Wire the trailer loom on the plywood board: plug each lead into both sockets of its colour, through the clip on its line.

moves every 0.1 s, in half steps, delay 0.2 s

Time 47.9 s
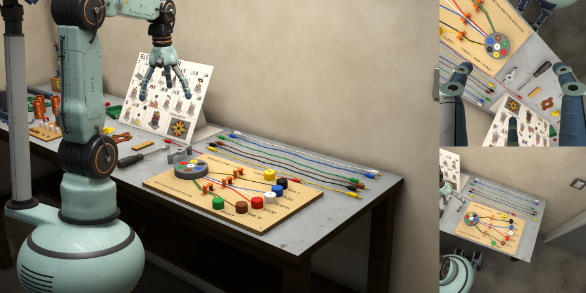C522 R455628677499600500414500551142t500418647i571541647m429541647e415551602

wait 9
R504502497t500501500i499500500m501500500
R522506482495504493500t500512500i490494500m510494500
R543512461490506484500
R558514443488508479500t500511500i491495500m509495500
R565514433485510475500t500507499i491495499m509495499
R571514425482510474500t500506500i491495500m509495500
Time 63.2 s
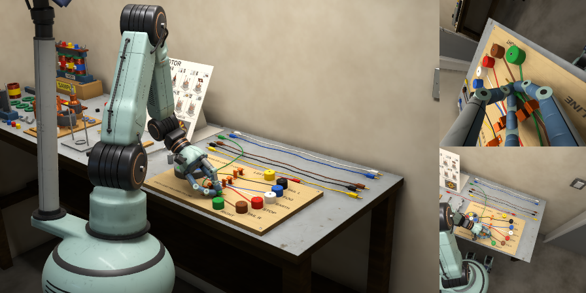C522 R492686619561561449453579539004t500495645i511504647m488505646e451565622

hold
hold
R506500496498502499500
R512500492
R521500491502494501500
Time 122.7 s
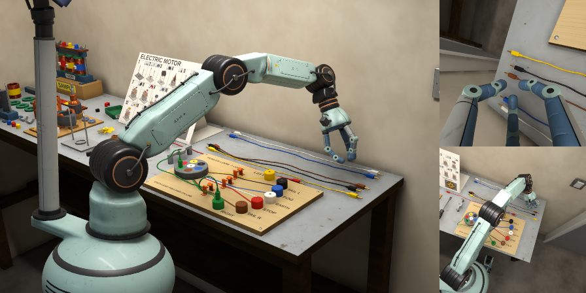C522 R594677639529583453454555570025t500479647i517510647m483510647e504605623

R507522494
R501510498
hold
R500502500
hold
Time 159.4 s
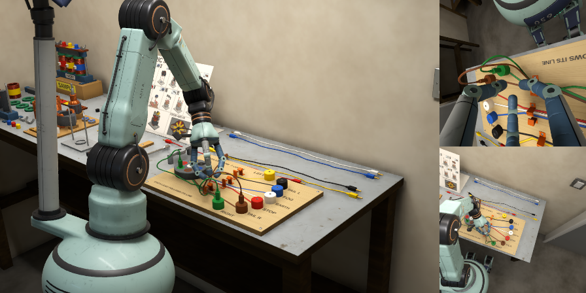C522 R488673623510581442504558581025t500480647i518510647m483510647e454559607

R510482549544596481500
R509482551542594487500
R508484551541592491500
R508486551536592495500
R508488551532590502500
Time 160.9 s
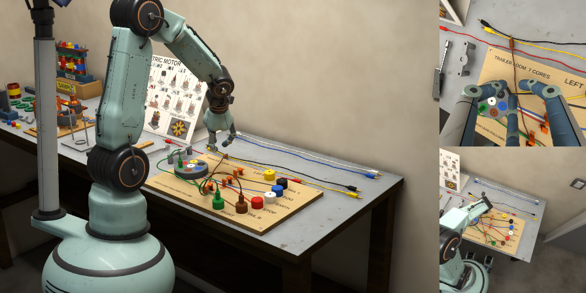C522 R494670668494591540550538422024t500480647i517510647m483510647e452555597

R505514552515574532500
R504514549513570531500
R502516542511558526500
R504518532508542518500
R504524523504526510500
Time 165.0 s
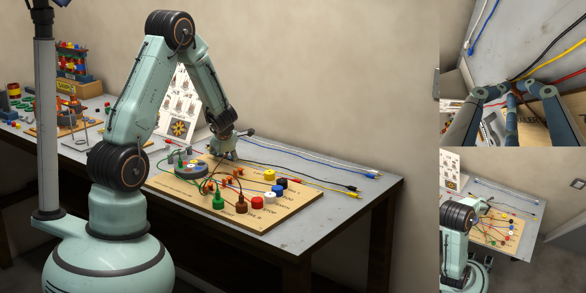C522 R499690695501576565467562429014t500488647i515507647m485506646e468569619

Rt500510494i485493492m515495492
R500502500t500507497m513497494
Ri486496493m512498495
Rt500505498
Rt500504498
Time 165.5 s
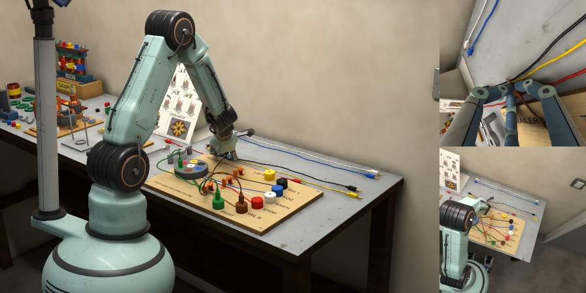C522 R499691695501576565467562429006t500493644i513505645m489503644e468569619

R500502500
hold
R500500500
R500486500
R500470500i486496492m512499495
R499456497500498500500m513500495
R497450492499496502500t500503499
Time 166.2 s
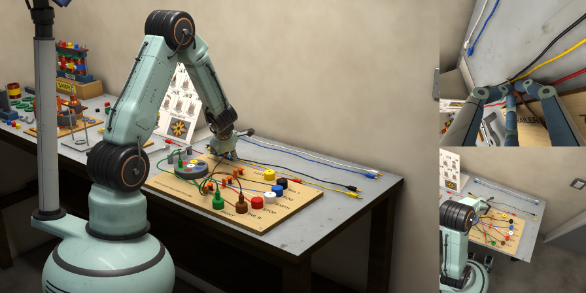C522 R499690695501576565467562429005t500494644i512505645m489503644e468569618

R494450483495494507500
R487454473490490509500t500502499i485495492
R482458460483484510500
R478462452475480509500m514500494
R475462449464480503500
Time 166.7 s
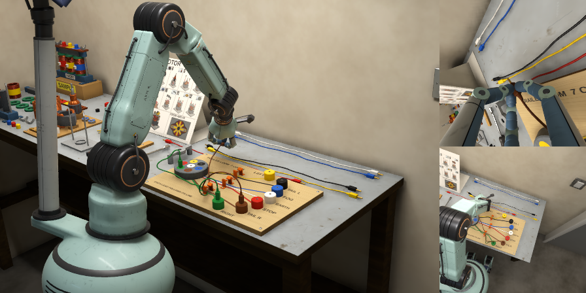C522 R496676690493579561469556423005t500494644i512506645m489503645e461561608

R471464449456480497500
R466470445448476494500
R460478439439474490500
R452488431429472489500t500501499i484495491
R443496427419468487500
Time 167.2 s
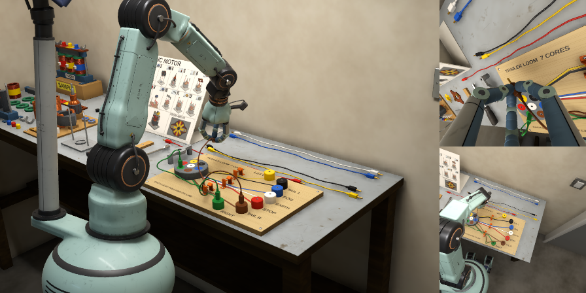C522 R489667676485594529484527405005t500494644i512506645m489504645e455557602

R437504442418468484500
R435512463423472482500t500501500
R444520484439482486500
R457526500459490490500
R474532505476494495500m515500494
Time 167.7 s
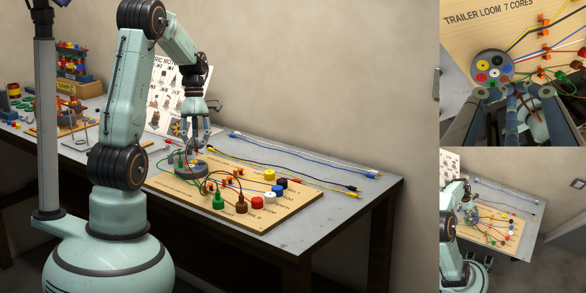C522 R475667657501591459509459409005t500494644i512506645m489504645e452561614

R490532503
R497526501497500501500
R498518499m514501494
hold
hold
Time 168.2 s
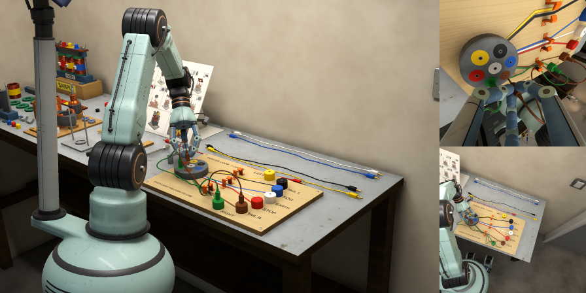C522 R469674657509580441511440420005t500494644i512506645m489504645e451568627

hold
R501502498498500506500t501500500
R502506496495500513500m515501494
R503510497495500513500
R503510499495500507500
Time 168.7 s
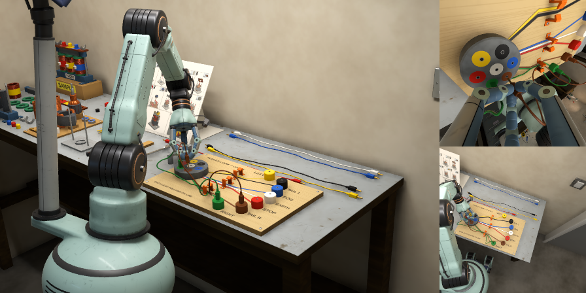C522 R469675656507580441512440421005t500494644i512506645m489504645e451569628

R500510500
R500510500
R501512498
R500512500i483495490
R500512500i484495491
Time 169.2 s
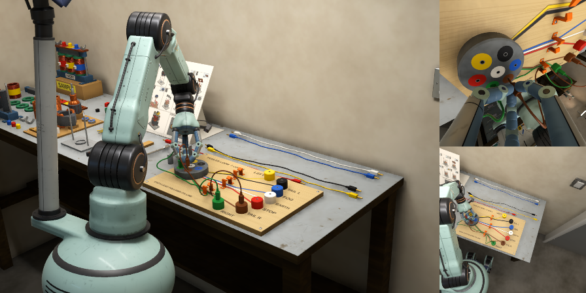C522 R469677656503578438516438423005t500494644i512506645m489504645e453572630

R500512500t500499500
R500510500
R500508500
Rt500505497i488493493m511496494
hold
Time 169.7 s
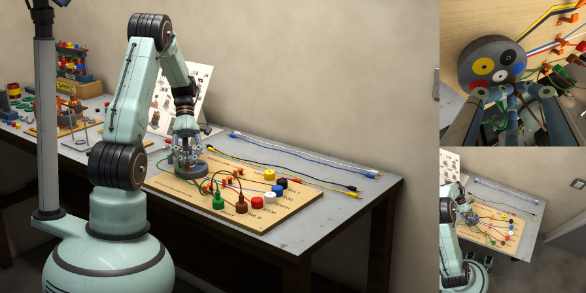C522 R469680656503578438515438423006t500493644i512507645m489504645e454573632

hold
hold
R500500500502500501500t500502499i492496496m507498497
R501494498506500500500t500501500i499499500m501500500
R502488496515502500500t500498500i501501500m499501500
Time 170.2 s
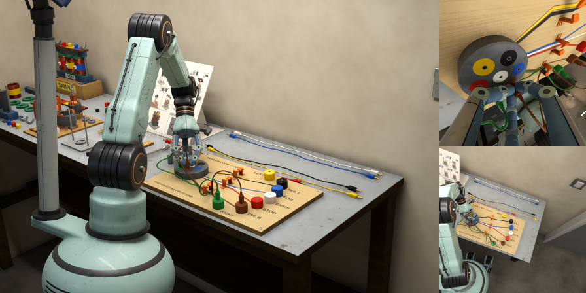C522 R469680656503578438515438423004t500495643i512506645m489503644e454573632

R500482494524502499500t500496500i503502500m497502500
R501478492532502500500t500496500i503503500m497503500
R502478490540502501500i502502500m498502500
R500480489543502500500t500495501
R500484489543502500500t500493502m499502501
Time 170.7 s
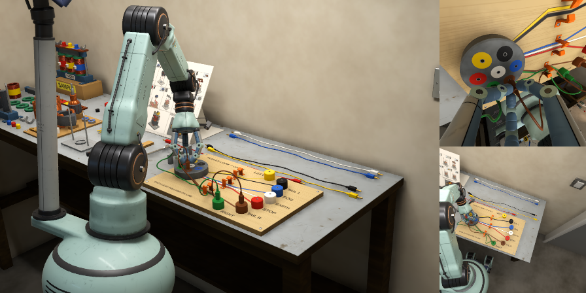C522 R469677655502588452514453413011t500492643i515507646m486505645e452565621

R499488491539500501500t500493502i500501500m499503501
R501492492530500499500t500494502
R502498496518500499500i501501501m499502501
R501500498t500498501
Rm499501501
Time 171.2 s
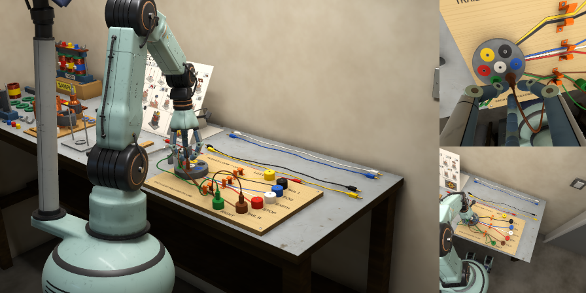C522 R469674654501599487514487402019t500483645i516509646m485508646e447555599

hold
Rt500504500i495498500m504498500
R500502500
R499504502499500502500t500504500i495497500m505498500
Rt500504501i495497500m505498500
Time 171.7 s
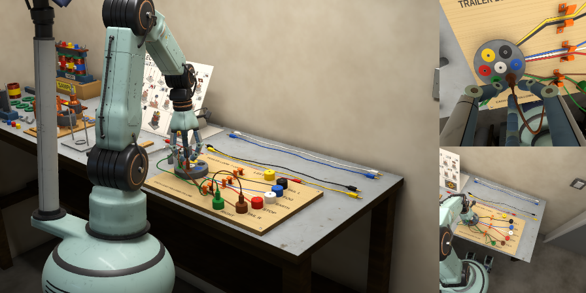C522 R470674653502599490514490401019t500483646i515509647m485508647e446554598

Rt500504501i495497500m504498500
R500502500t500505500i495497500m504497500
R500504500t500506500i495497500m505497500
R500506500t500506500
R500508500t500502499i496498498m503498499
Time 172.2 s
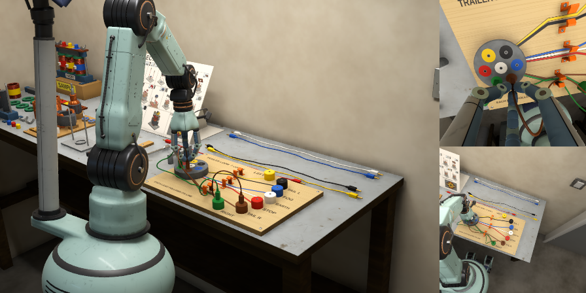C522 R469674654501599490514490401005t500490647i509505647m491505647e447554598

R499512497t500507496i490494494m509494495
R499516497t500511494i484490491m515491491
R500518500t500513494i483489490m517490490
R500518500
R498516499
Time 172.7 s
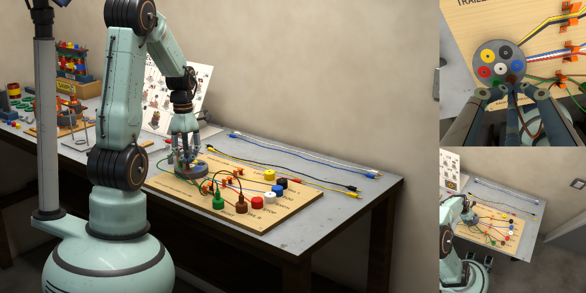C522 R470676654501599490514490401002t500492647i507505648m492505647e447555600

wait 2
R500506500t500510495i485491491m514492491
R500494500t500501497i495496495m505497495
R500484500t500491499i506503498m495503498
R498474499t500488500i510505499m491506499
R494454500t500488500i511507500m489507500
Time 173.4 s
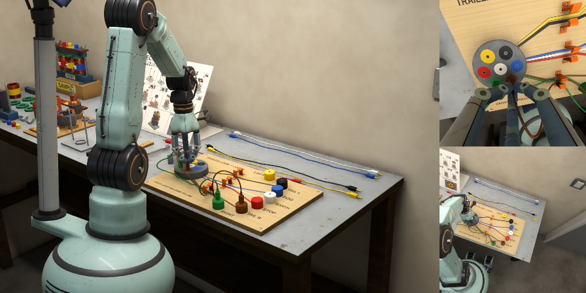C522 R470675654501599489514489402002t500491647i508504647m492504647e447555599

R492436499500498500500t500494501i508504501m492504501
R498420499500492500500i503502500m497502501
R509412499498480499500t500501500
R531422498498460499500m501500500
R555440498496438498500
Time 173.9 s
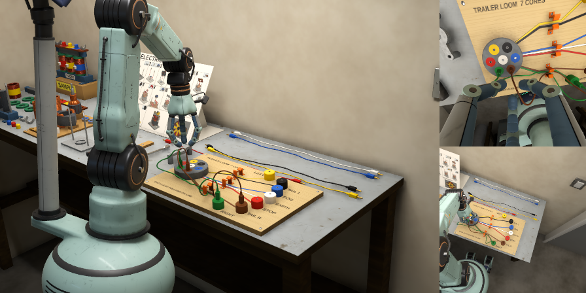C522 R469659653502600490519490402026t500479647i518510646m482510647e444552590

R574456500494420500500
R585472498489408500500
R591488498485402500500
R591500498481402503500
R592512496477402508500
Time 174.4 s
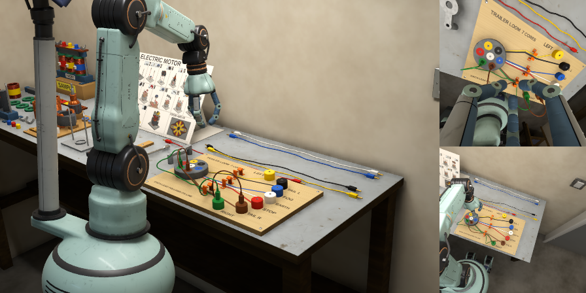C522 R490645653509599488582485445024t500480646i517510646m483510646e444552590

R592522496473402513500
R594528497472402515500
R593532499473400519500
R591536498471400523500
R590544497471398525500
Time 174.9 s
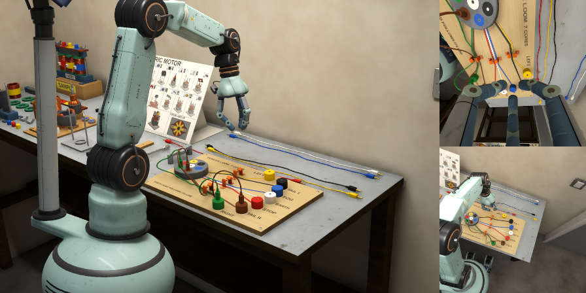C522 R513650652513596477596494527024t500480646i517510646m483510646e453556601

R582552499471400529500
R580560500469398535500
R579564502470400537500
R573564501474406537500
R562564495478422532500
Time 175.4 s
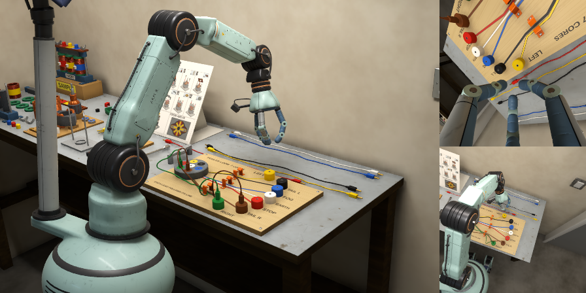C522 R536664651513592463531532590024t500480646i517510646m483510646e471569616

R549562492484440524500
R533558488490464513500
R519548486498484506500
R509532489
R504520491500498500500
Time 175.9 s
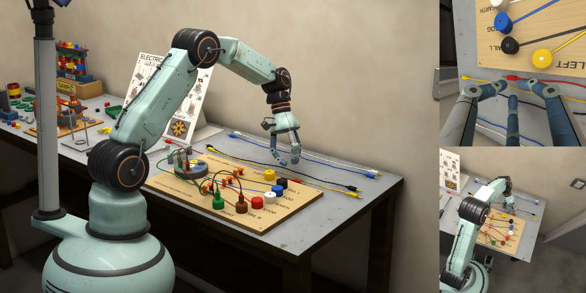C522 R550680649514589457472546584024t500480646i517510646m483510646e484583625

R502510496
R500504500
hold
hold
R504506491501500498500
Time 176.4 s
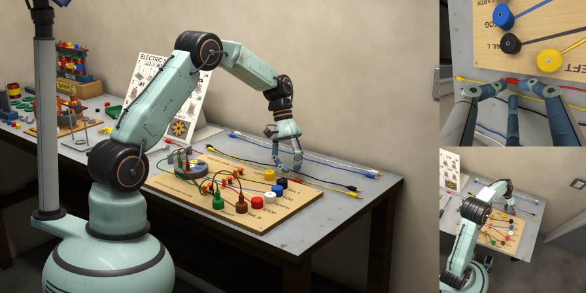C522 R551684648514589457470545584024t500480646i517510646m483510646e486585625

R507514483
R507518483
R505522489
R502518494
R502514501
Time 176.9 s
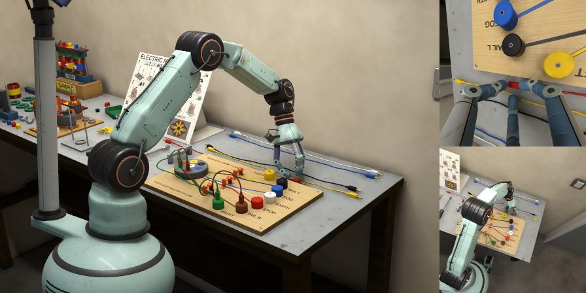C522 R552687645515589457471545584024t500480646i517510646m483510646e487585624

R506508507
R512502513
R515500517
R516500519501502498500
R513500516
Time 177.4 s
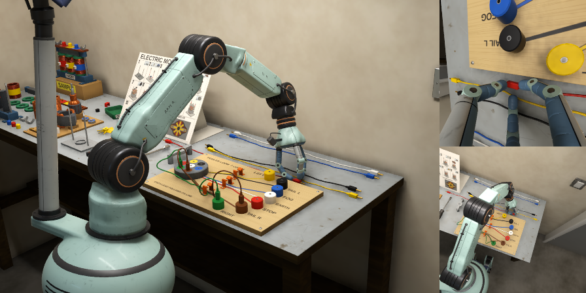C522 R554690646515589457470545584025t500480646i518510646m483510646e488587625

R509500510500500500500
R506498507
R503496503
R500488500
R498482499499496497500
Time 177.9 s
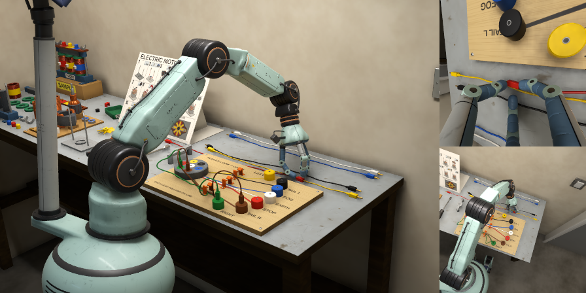C522 R557689649515589457471545584025t500480646i518510646m483510646e490591627

R492486503489478491500
R486492507478458485500
R482496508474446483500
R482496508474444483500
R487498506481456488500
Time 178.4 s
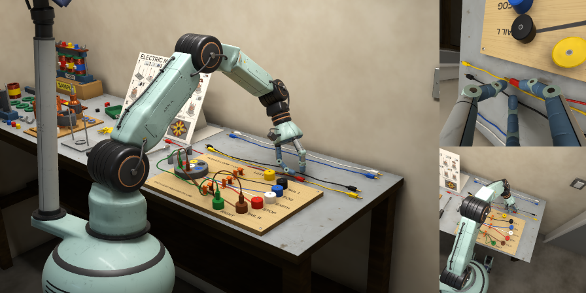C522 R555686650532582453458557571025t500480646i518510646m483510646e485587628

R492500503488470493500
R495500502493486497500
hold
R500500500500500500500
hold
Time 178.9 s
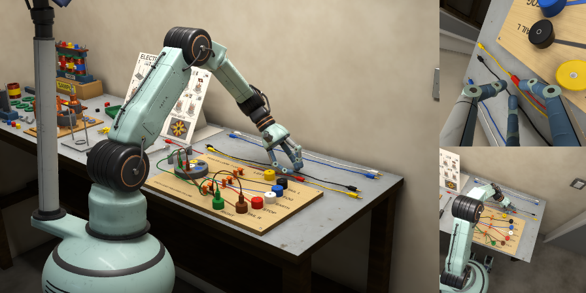C522 R553686651552573455445568548025t500480646i518510646m483510646e478582629

R501500498
R503504497500502500500
R505506493
R507506494500504500500
R507506494500504500500
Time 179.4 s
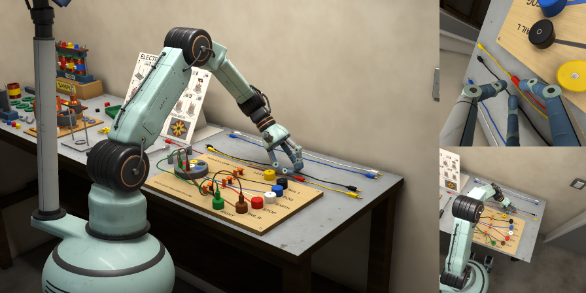C522 R554686651551573455445568549025t500480646i518510646m483510646e479583629

R507508494500504500500
R506508491500504500500
R506506491500504500500
R507506494499504502500
R506506496499504502500
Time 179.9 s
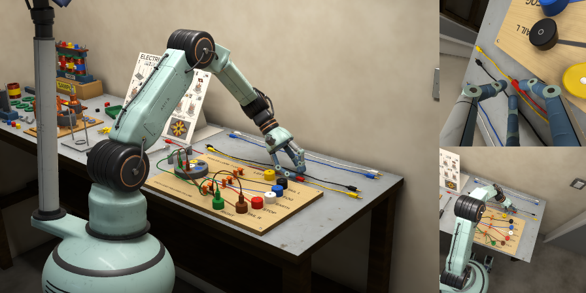C522 R555688649550573453447568551025t500480646i518510646m483510646e480584630

R506508496500504500500
R504508495
R501508498
R500508500
R500508500
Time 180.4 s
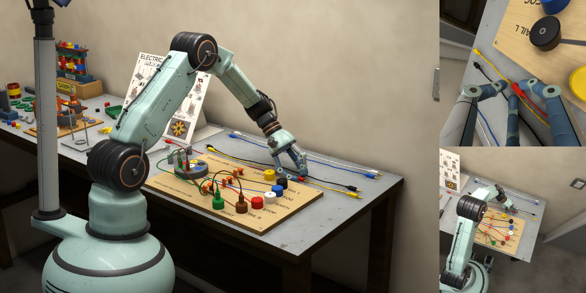C522 R557690647548573452448568552025t500480646i518510646m483510646e482586630

R500508500
R500500500
Ri500501501
Ri500501501
hold
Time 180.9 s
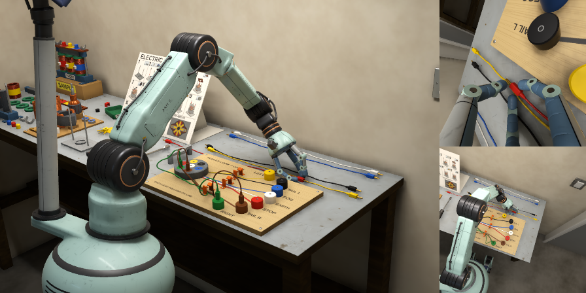C522 R557691648548573452448568552024t500480646i517510646m483510646e483587630

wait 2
Rt500505500i496498500m503498500
R500502500
R500504500t500505500i496498500m504498500
R500506500t500505500i496498500m504498500
Rt500505500i496498500m504498500
R501506498t500505500i500501500
Rt500505500m500501500
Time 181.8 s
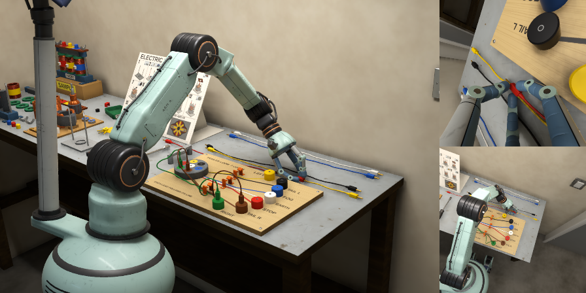C522 R557691648548573452448568552014t500486647i513507646m486507646e483587630

Rt500505500
Rt500502499i495499499m504499499
Rt500505497i491497497m508497497
Rm509497497
Rt500505497i491497496m509497496
